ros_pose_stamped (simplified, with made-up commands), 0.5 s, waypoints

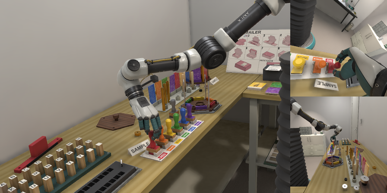R 442 -441 85, 0 0 -100, 17 99 0, 32, tips 15 23 124, 23 70 125, 7 70 125, -10 40 66, -21 39 60. Base. Camera 1051 298 546, -60 -74 -32, -75 65 -10
pose: {position: {x: 0.4419, y: -0.4413, z: 0.0846}, orientation: {x: -0.086, y: -0.996, z: 0.001, w: 0.001}}
gripper: {position: 0.0318}
thumb: {thumb_x: 0.0154, thumb_y: 0.0234, thumb_z: 0.1244}
index: {index_x: 0.0235, index_y: 0.0701, index_z: 0.1253}
middle: {middle_x: 0.0067, middle_y: 0.0703, middle_z: 0.1254}
ring: {ring_x: -0.0099, ring_y: 0.0401, ring_z: 0.0659}
little: {little_x: -0.0212, little_y: 0.0389, little_z: 0.0597}
base: {forward: 0.0000, left: 0.0000, turn_left: 0.000}

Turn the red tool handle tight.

pose: {position: {x: 0.4424, y: -0.4412, z: 0.0844}, orientation: {x: -0.155, y: -0.988, z: 0.001, w: -0.001}}
gripper: {position: 0.0037}
thumb: {thumb_x: 0.0155, thumb_y: 0.0323, thumb_z: 0.1244}
index: {index_x: 0.0235, index_y: 0.0604, index_z: 0.1253}
middle: {middle_x: 0.0067, middle_y: 0.0595, middle_z: 0.1254}
ring: {ring_x: -0.0100, ring_y: 0.0401, ring_z: 0.0650}
little: {little_x: -0.0209, little_y: 0.0393, little_z: 0.0594}
base: {forward: 0.0000, left: -0.0001, turn_left: 0.000}
